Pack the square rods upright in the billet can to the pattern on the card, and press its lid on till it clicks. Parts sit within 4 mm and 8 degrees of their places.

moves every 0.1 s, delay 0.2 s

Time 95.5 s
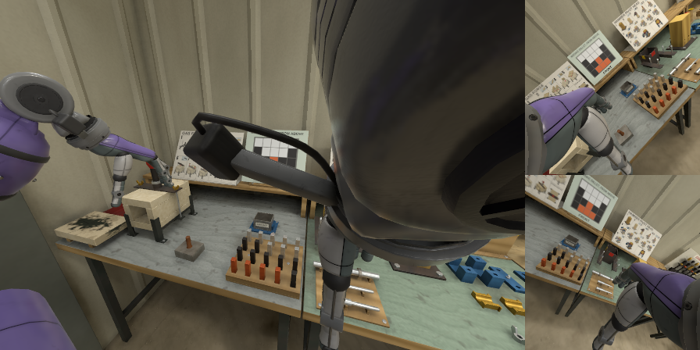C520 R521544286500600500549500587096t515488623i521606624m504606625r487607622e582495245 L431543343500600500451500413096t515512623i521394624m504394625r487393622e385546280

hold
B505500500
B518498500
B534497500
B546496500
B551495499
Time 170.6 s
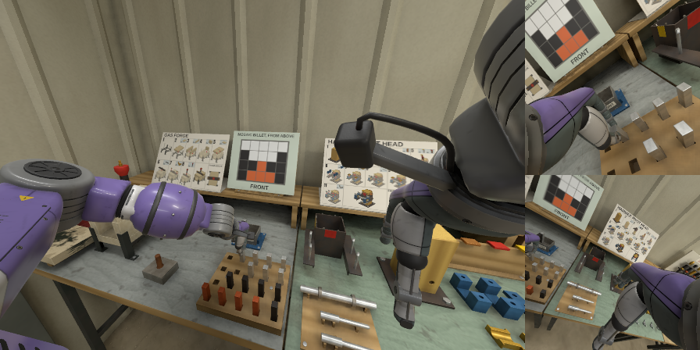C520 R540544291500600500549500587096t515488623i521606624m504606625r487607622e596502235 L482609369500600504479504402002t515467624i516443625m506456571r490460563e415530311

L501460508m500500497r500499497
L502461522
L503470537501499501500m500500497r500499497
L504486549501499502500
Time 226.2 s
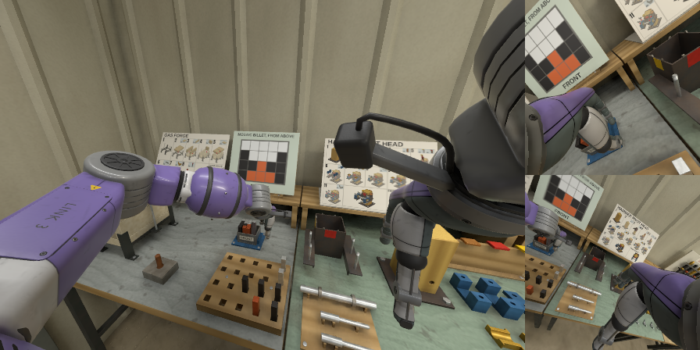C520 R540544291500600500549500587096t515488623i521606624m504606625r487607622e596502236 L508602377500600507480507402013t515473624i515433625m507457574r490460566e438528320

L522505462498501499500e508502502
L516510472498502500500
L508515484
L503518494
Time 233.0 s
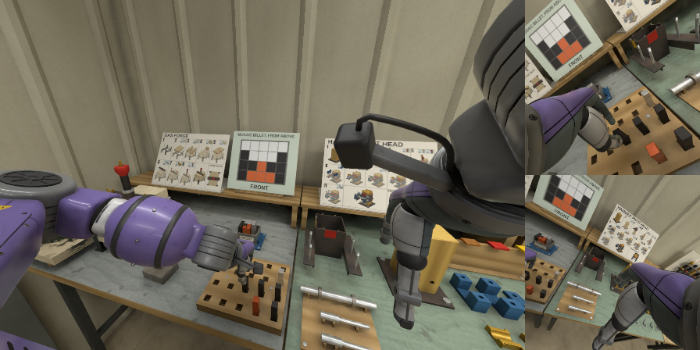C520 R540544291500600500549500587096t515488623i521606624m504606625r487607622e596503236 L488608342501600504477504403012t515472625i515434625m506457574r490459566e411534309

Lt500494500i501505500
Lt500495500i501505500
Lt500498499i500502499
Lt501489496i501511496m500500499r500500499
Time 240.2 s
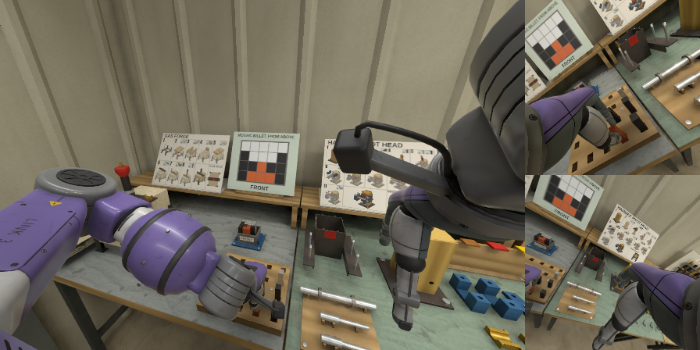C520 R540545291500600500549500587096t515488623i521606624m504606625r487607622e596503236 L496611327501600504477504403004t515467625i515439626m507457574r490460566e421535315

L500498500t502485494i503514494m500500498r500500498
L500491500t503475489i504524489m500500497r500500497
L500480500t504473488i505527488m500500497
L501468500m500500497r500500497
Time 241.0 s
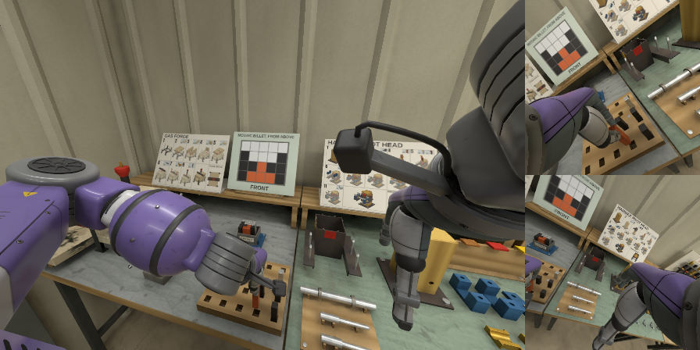C520 R540545291500600500549500587096t515488623i521606624m504606625r487607622e596503236 L496595329501600505477505403001t515464624i516441625m507457568r490460561e417527312

L498491548502499502500m500500497r500499497e497499499
L497499552e500502501
L496500553502499501500e505502503
L496499553502499502500m500499498r500499499e509500505
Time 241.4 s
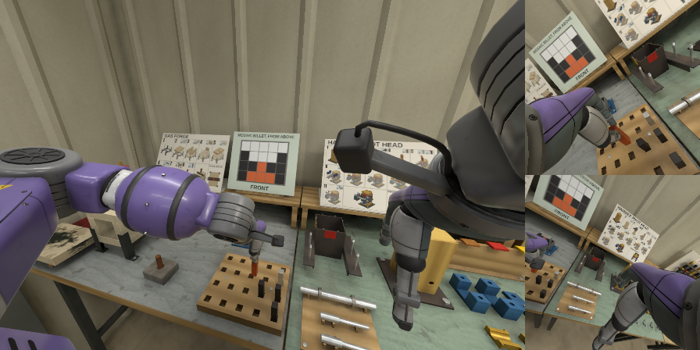C520 R540545291500600500549500587096t515488623i521606624m504606625r487607622e596503236 L495589347498600506478505403001t515464624i516441625m507457565r490459558e416525311

L496500553502500502500
L497500554502500501500
L496501554502499501500m500499499r500499499
L496501553502499502500
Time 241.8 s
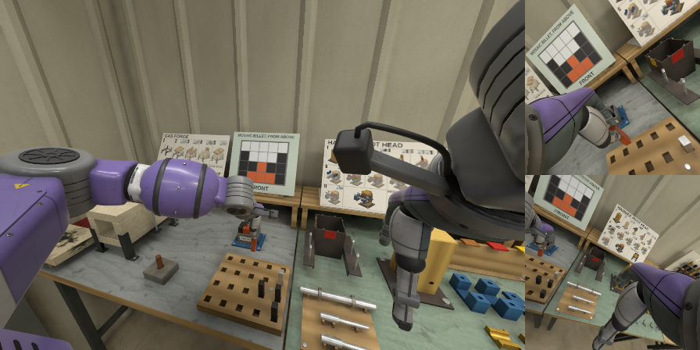C520 R540545291500600500549500587096t515488623i521606624m504606625r487607622e596503236 L493589369496600508479507403001t515464624i516441625m507456563r490458557e421525314

L497500551503499502500
L498502541
L499504527502500502500
L499503514
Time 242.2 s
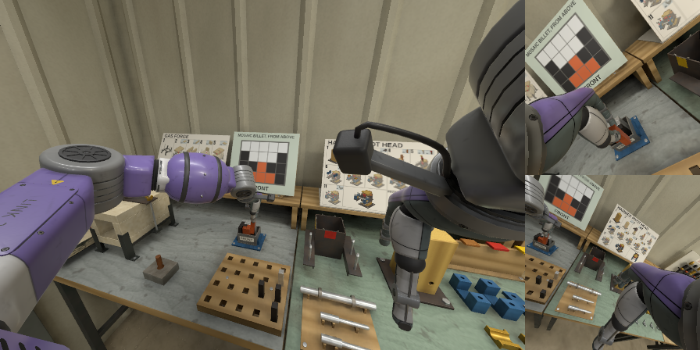C520 R540545291500600500549500587096t515488623i521606624m504606625r487607622e596503236 L491590389493599510480508402002t515464624i516441625m507455563r490457556e430526317

L500501505t505474489
hold
hold
L500507499502500499500
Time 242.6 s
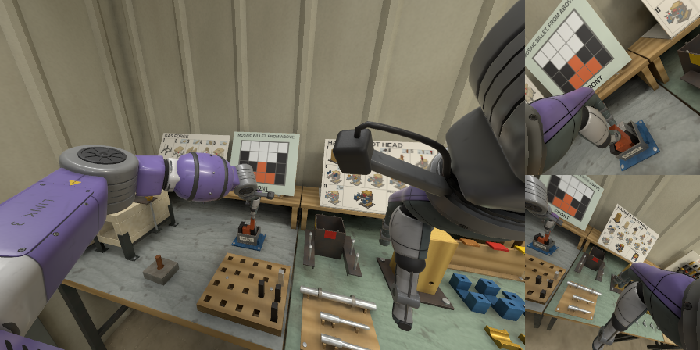C520 R540545291500600500549500587096t515488623i521606624m504606625r487607622e596503236 L491591393492599511479509403002t516464624i516441625m507455563r490457556e433526318

L500515500503501498500
L500518504
L502516507501500500500e506511504
L505520505501499505500
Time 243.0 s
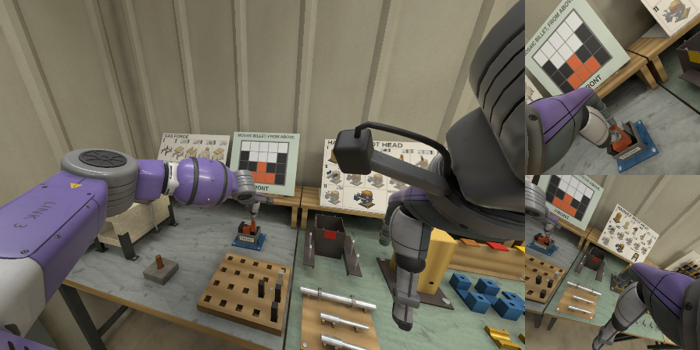C520 R540545291500600500549500587096t515488623i521606624m504606625r487607622e596503236 L491595394494599513479512403002t516464624i516441625m507455563r490457556e432528318

L507526501500499509500
L504527501499500507500
L500525501498500503500
L497518501
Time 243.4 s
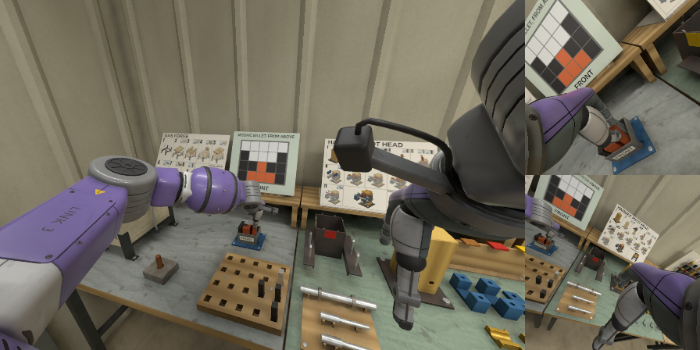C520 R540544291500600500549500587096t515488623i521606624m504606625r487607622e596503236 L493605395485598513479510403002t517464624i516441625m507455563r490457556e439532321

L498508501499500499500t502480492i503520492
L496502502498500495500t501493498i501507498
L493501502498500492500t500501500i500499500
L494501501499500494500t500501500i500499500
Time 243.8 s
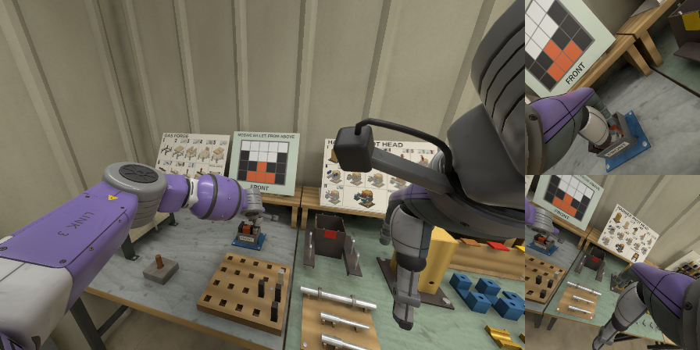C520 R540544291500600500549500587096t515488623i521606624m504606625r487607622e596503236 L492610396487599510479508403002t517465624i516440625m507455563r490457556e440535321

Lt500502500i500498500
Lt500502500i500498500
L502501500500501500500t500503500i500497500
L508500499500505500500
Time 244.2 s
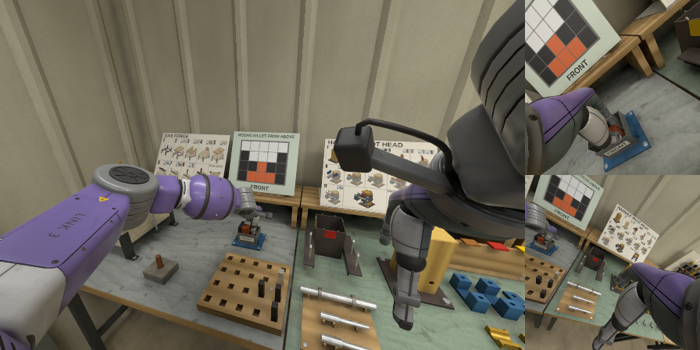C520 R540544291500600500549500587096t515488623i521606624m504606625r487607622e596503236 L491610396493599509479508403006t516467624i516438625m507455563r490457556e437535320

L515500499500509500500i500498500
L514502505500507500500t500502500m500501503r500501502
L508505511t499501500i499500500m500501506r500501505
L497505512r500501506
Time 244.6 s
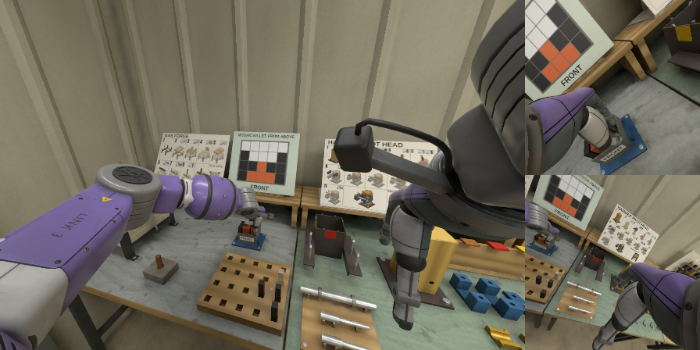C520 R540544291500600500549500587096t515488623i521606624m504606625r487607622e596503236 L495610396493599510471508405010t516470624i516435625m507455563r490457556e440536321

L490503508r500501506
L488501504m499502504r500501505
L491500502m499502504
hold
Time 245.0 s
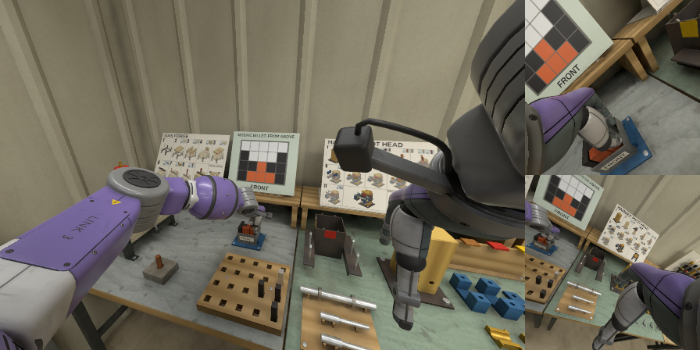C520 R540544291500600500549500587096t515488623i521606624m504606625r487607622e596503236 L493612400494599510471508405010t516470624i515435626m507456569r490459564e441537321

Lm500500502
L502499500t498500500m500499501
L504498499i500501500m500499501
Lt497500500m500499501
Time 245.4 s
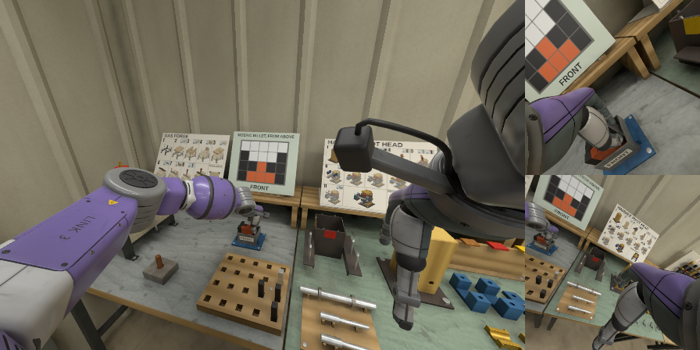C520 R540544291500600500549500587096t515488623i521606624m504606625r487607622e596503236 L492611400494599510471508405009t516471624i515435626m506458572r490459565e440537321

Lt499500500
Lm500499501
Lt501500500
L500498500
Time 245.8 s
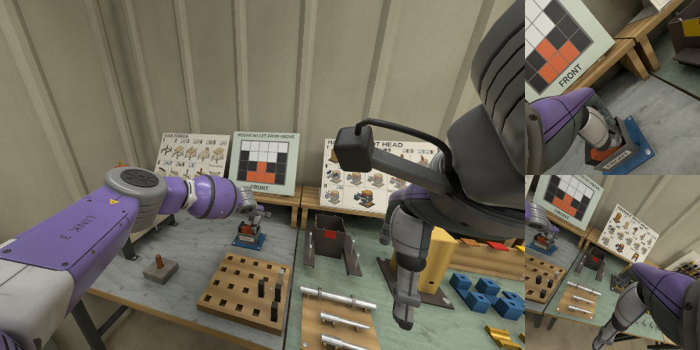C520 R540544291500600500549500587096t515488623i521606624m504606625r487607622e596503236 L493611400493599510471508405009t515471624i515436626m506457573r490459565e440537321

L500490500
L501482498t500502500i500498500
L506481485499499499500t499503500r500500501
L511484470m500500501e485488496
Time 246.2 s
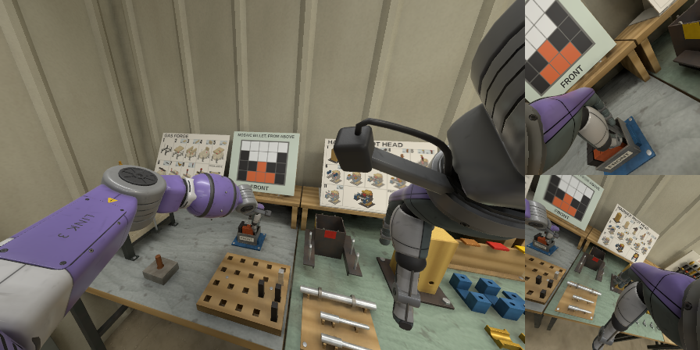C520 R540544291500600500549500587096t515488623i521606624m504606625r487607622e596503236 L493607400494599510471508405010t516471624i515436626m506456574r490459565e440535321

L515491459498498499500t500501500e485492496
L518496454498498498500
L519501451498498498500
L519500451499498498500
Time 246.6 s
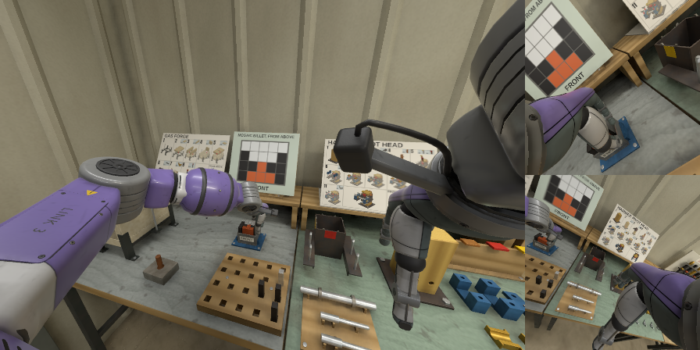C520 R540544291500600500549500587096t515488623i521606624m504606625r487607622e596503236 L499603384495600508473507404013t515473624i515434626m506456574r490459566e434531319

L519501452498498498500
L520501451
L519501452498499498500
L518502454498498498500e508501503
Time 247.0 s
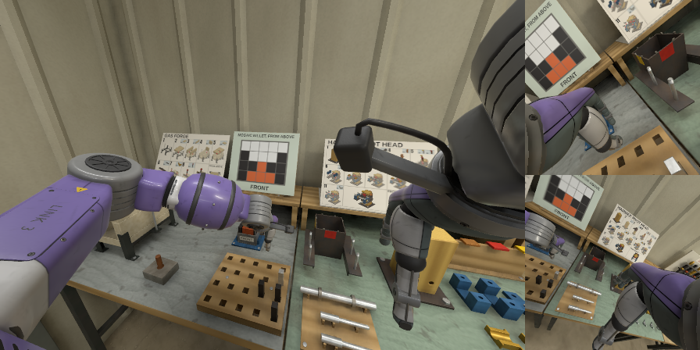C520 R540544291500600500549500587096t515488623i521606624m504606625r487607622e596503236 L507603364498600507476506403013t515473624i515434626m506456575r490459566e433529319

L513507464498498498500e510505503
Re500501501 L509512477498498499500e508508503
L504516489
L502516497t500496500i500503500
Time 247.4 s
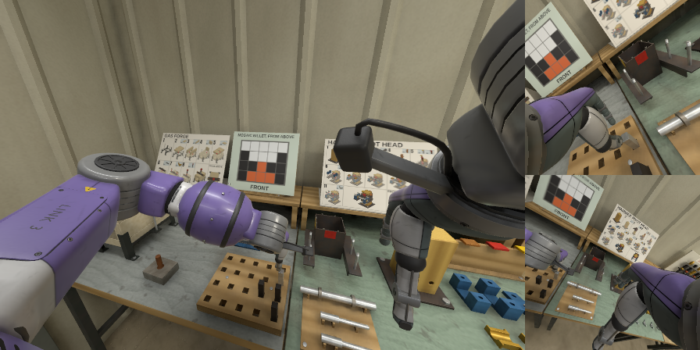C520 R540544291500600500549500587096t515488623i521606624m504606625r487607622e596503236 L513606349501600505479505402013t515473624i515434626m506456575r490459566e436531320

L500513500t500494500i501506500
L500507500
Lt500495500i501506500
Lt500495500i500506500
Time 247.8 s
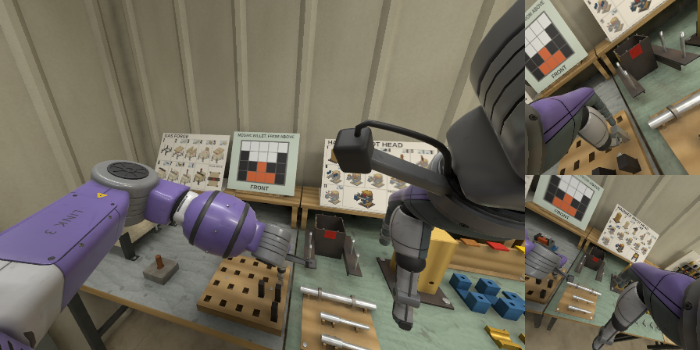C520 R540545291500600500549500587096t515488623i521606624m504606625r487607622e596503236 L513611348501600504479504402006t515468625i516439626m506456575r490459566e438534320

Lt500496499i500505499
Lt501486495i502515494m500500497r500500498
L500499500t503475489i505524488r500500497
L500491500t503472488i505526487m500500497
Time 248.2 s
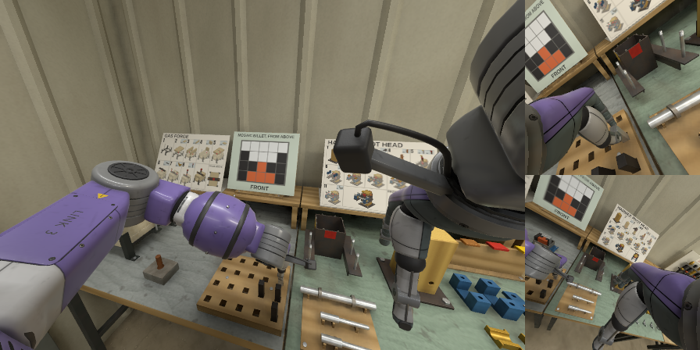C520 R540545291500600500549500587096t515488623i521606624m504606625r487607622e596503236 L513611348501600504479504402003t515467625i516441626m506456574r490459566e438534320

L500479500t503471488i505527487m500500497r500500497
L500468500t503472488m500500497r500500497
L500461502m500500497
L496460513m500500497r500500497
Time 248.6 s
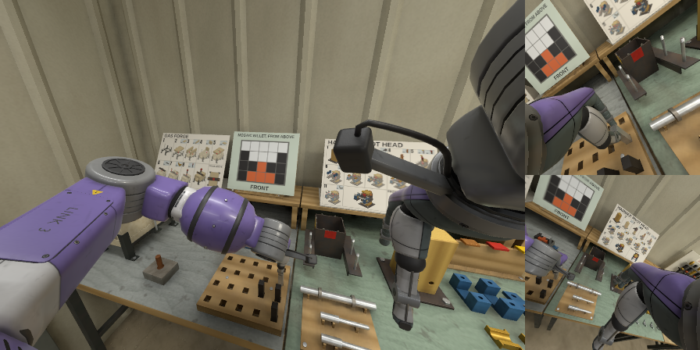C520 R540545291500600500549500587096t515488623i521606624m504606625r487607622e596503236 L513604348501600504479504402002t515466624i517442625m506456570r490459562e436530320

L492464526
L487477540501499500500m500500497r500499497
L484491549e494504499
L483499553m500500497r500499498
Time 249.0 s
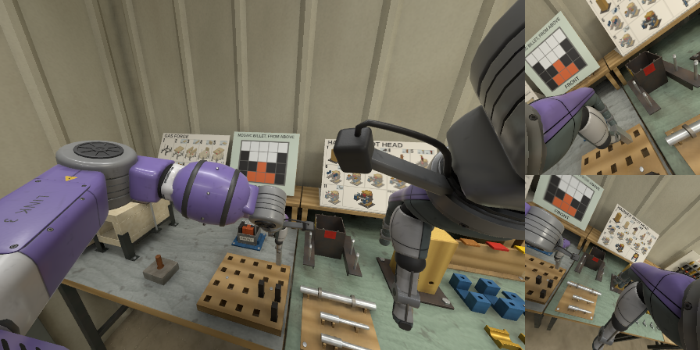C520 R540545291500600500549500587096t515488623i521606624m504606625r487607622e596503236 L510590358501600505479505402002t515465624i517442625m507456567r490459558e432523318

L483500554501500501500
L483500553
L483500553t504473488m500499498r500499499
L483500554501499501500
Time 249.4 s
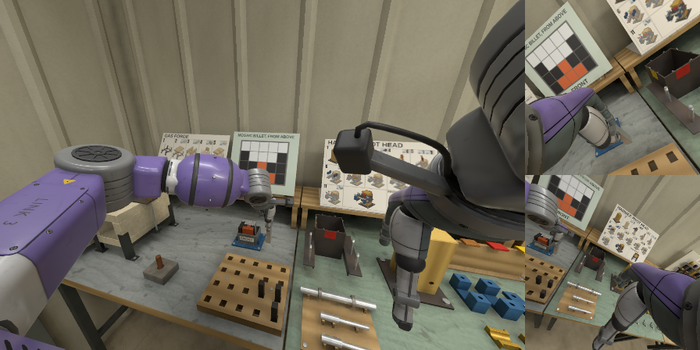C520 R540545291500600500549500587096t515488623i521606624m504606625r487607622e596503236 L503590380500600505480505402002t515465624i517442625m507456564r490458557e433526318

L483501551
L487502541
L491504528
L496503515
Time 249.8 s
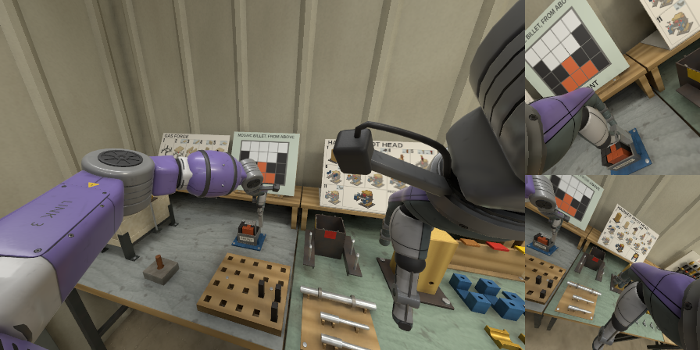C520 R540545291500600500549500587096t515488623i521606624m504606625r487607622e596503236 L496590400499600505480505402002t515465624i517442625m507455562r490457556e440529320

hold
hold
L500500500501500500500
hold
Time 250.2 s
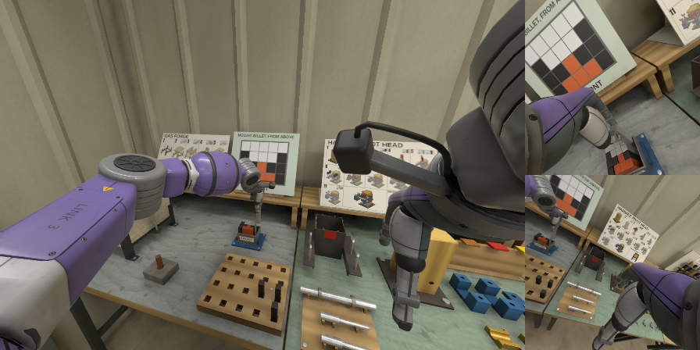C520 R540545291500600500549500587096t515488623i521606624m504606625r487607622e596503236 L495591404499600505480505402002t515465624i517442625m507455562r490457556e443530321

hold
L501507499502497501500
L501514500503495502500
L498517501502497502500
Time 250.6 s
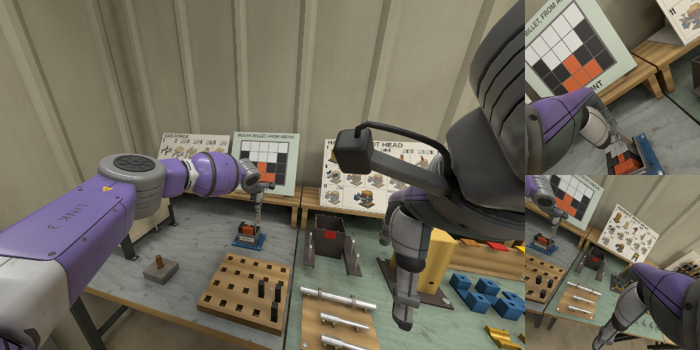C520 R540545291500600500549500587096t515488623i521606624m504606625r487607622e596503236 L495592404498600507482507402002t515465624i517442625m507455562r490457556e443530321

L494514502
L493514502
L497517500t505473488
L502525499501500503500e507515502
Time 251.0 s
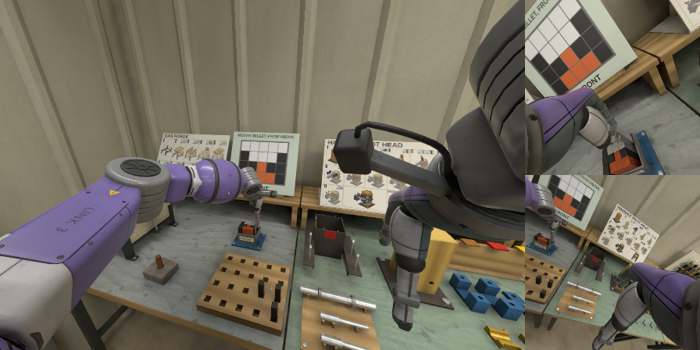C520 R540545291500600500549500587096t515488623i521606624m504606625r487607622e596503236 L493598405496600509484508402002t515465624i517442625m507455562r490457556e443533321

L504529500501499505500
L502522502500499501500
L499511503499500495500
L498505505499501494500
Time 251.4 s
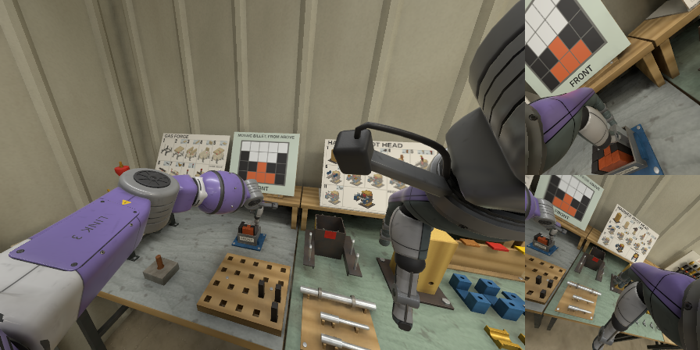C520 R540545291500600500549500587096t515488623i521606624m504606625r487607622e596503236 L494608405493599509485508401002t515465624i517442625m507455562r490457556e447539322

L500503505500500496500t504479492i503521491
L501502504t501493498i501507498
Lt499500500i499500500
L500501500t499501500i499499500
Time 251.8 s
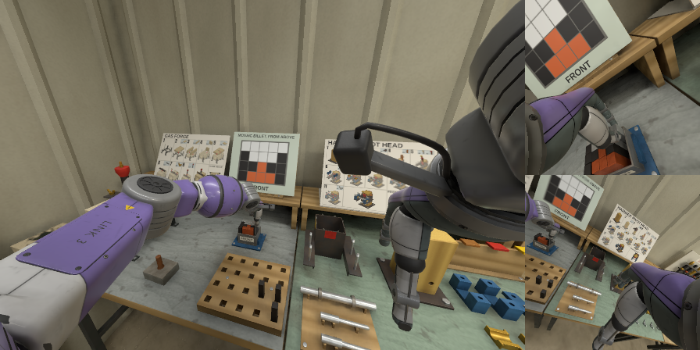C520 R540545291500600500549500587096t515488623i521606624m504606625r487607622e596503236 L494610407499600509485508401002t516465624i519441626m507455562r490457556e447541322

Lt500502500i499499500
Lt500502499i499498499
Lt501505499i499495499m500501502r500501502
Lt501505500i499494499m500501505r500501505
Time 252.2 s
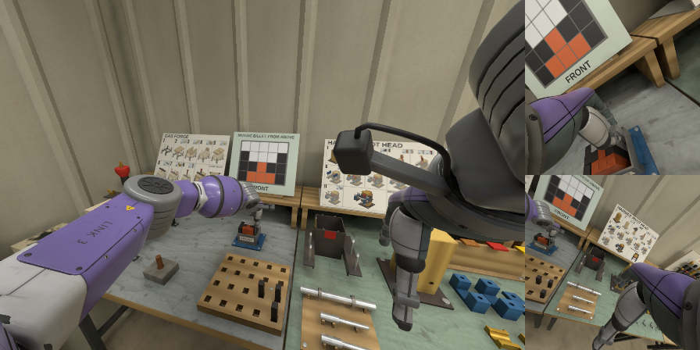C520 R540545291500600500549500587096t515488623i521606624m504606625r487607622e596503236 L494610407499600509485508401006t515468624i517439626m507455562r490457556e447541322

Lt500504501i499496500m500503506r500501505
L500496500m500501507r500501506
L500488500m500500503r500501505
L501482494m500500502r500501504
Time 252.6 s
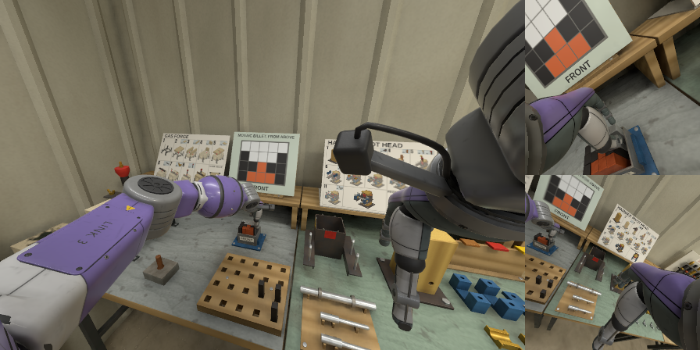C520 R540545291500600500549500587096t515488623i521606624m504606625r487607622e596503236 L494610407499600509485508401013t515473624i516433625m507458569r490459561e447541322

L502482478500501500500m500500502
L502486463499502500500r500500501
L502493452m500500502r500500501
L503498448499501499500m500500502
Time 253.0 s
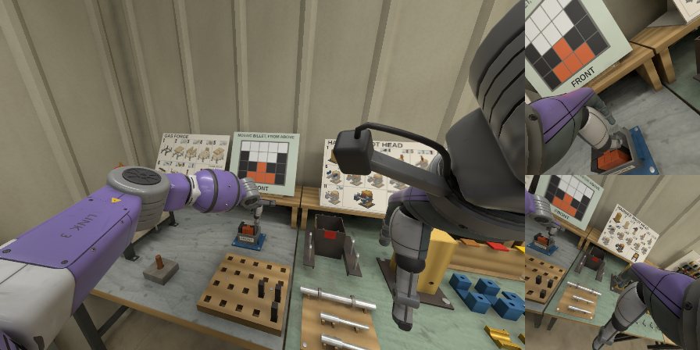C520 R540545291500600500549500587096t515488623i521606624m504606625r487607622e596503236 L495603399499600509484508402013t515473625i515433625m507457571r490460565e439534321

L504501445498501499500
L504500445498501500500m500499502e477498492
L504501446498502500500
L503501447
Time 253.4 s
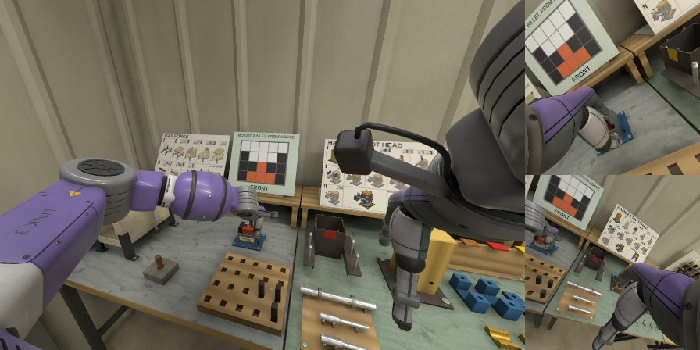C520 R540545291500600500549500587096t515488623i521606624m504606625r487607622e596503236 L496602377500600508483508402013t515473625i515433625m507457573r490460566e427531317

L503501447498501500500
L504501446498501500500
L504502446
L503505452498502500500
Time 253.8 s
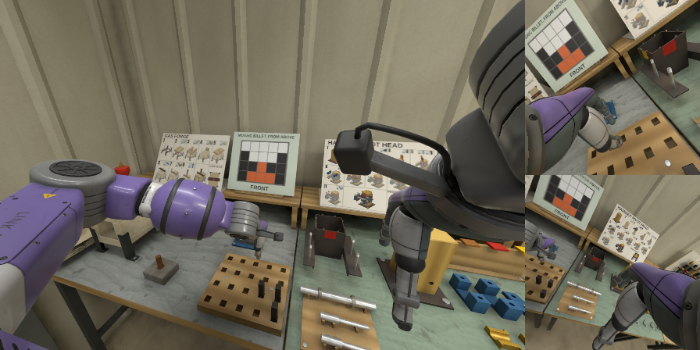C520 R540545291500600500549500587096t515488623i521606624m504606625r487607622e596503236 L498603355501600506481506402013t515473625i515433625m507457574r490460566e422531315

L502510466e500506500
L501516481e502509502
L501518491e505509503
L501516497t500495500i500504500e503508502
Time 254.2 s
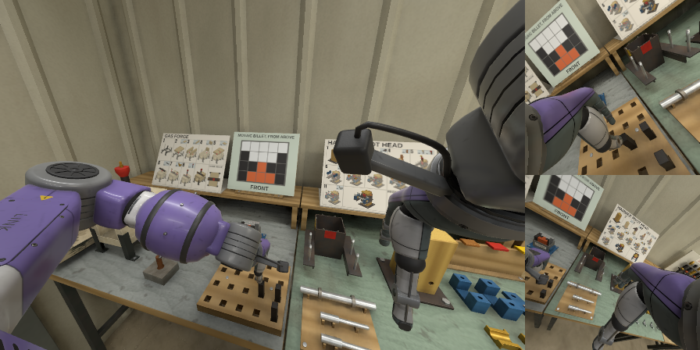C520 R540545291500600500549500587096t515488623i521606624m504606625r487607622e596503236 L499606340501600505479505402013t515473625i515434625m507457574r490460566e421533315

L500511500t500494500e501506501
L500505501i500504500
Lt500495500i500505500
Lt500495500
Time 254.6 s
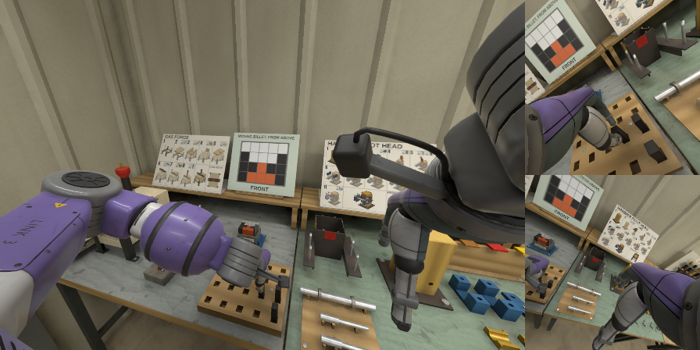C520 R540546291500600500549500587096t515488623i521606624m504606625r487607622e596504236 L499612339501600505479505402006t515468625i516437625m507457574r490460566e423536316

L500500500t500495500i500505500
Lt501492497i501508497m499500499r500500499
L500497500t502482493i503518493m500500497r500500497e497502500
L500488500t503473487i505526487
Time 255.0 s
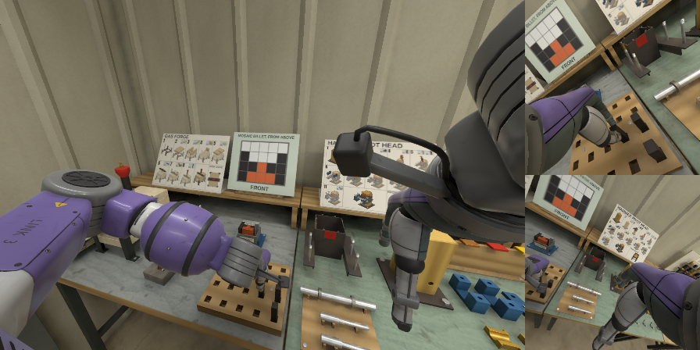C520 R540545291500600500549500587096t515488623i521606624m504606625r487607622e596503236 L499611339501600505479505402003t515466625i515440626m507457574r490460566e423536316

L499476500t503472488m500500497r500500497
L500464501i505526488m500500497r500500497
L500461505m500500497
L499460517501500500500m500500497r500500497
